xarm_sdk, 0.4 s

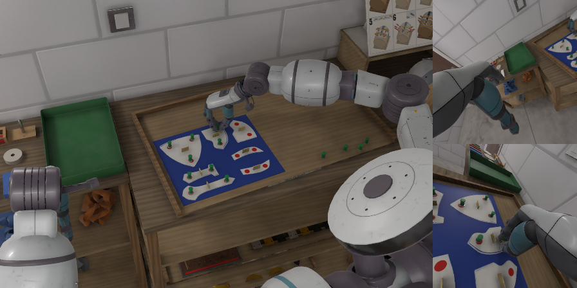R 900 -24 39, 2 2 -100, 68 73 3, 3, tips 21 44 153, 34 67 155, 9 69 155. L 561 562 310, 0 0 -100, -100 0 0, 119, tips 21 14 152, 30 -130 154, 6 -130 154. Base. Camera -179 544 1221, 61 -32 -72, -45 -89 1
right.set_servo_cartesian([900.4, -24.4, 39.4, 178.4, 0.2, 137.1])
right.set_gripper_position(25)
right.move_thumb(21.1, 44.3, 153.4)
right.move_index(34.0, 67.0, 155.2)
right.move_middle(9.0, 69.3, 154.9)
left.set_servo_cartesian([560.9, 561.9, 310.3, 180.0, 0.0, -90.0])
left.set_gripper_position(850)
left.move_thumb(21.4, 13.5, 151.9)
left.move_index(29.9, -129.6, 153.6)
left.move_middle(5.8, -130.1, 154.5)
base.move(0.0, 0.0, 0.0)

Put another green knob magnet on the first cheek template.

right.set_servo_cartesian([902.5, -22.0, 39.3, 178.3, 0.3, 137.1])
right.set_gripper_position(0)
right.move_thumb(21.8, 46.8, 152.8)
right.move_index(33.4, 64.8, 154.5)
right.move_middle(8.9, 68.6, 154.7)
left.set_servo_cartesian([561.0, 562.6, 309.8, 180.0, 0.0, -90.0])
base.move(0.1, 0.0, 0.0)
